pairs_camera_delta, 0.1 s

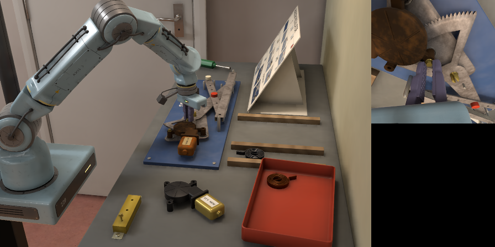R 7 -24 1525, 4 89 45, -65 -32 69, 12. Base. Camera 727, -4 -89 -46

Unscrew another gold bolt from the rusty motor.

position x=+2 y=+0 z=+0 rotation rx=+0.6 ry=+12.8 rz=+6.5
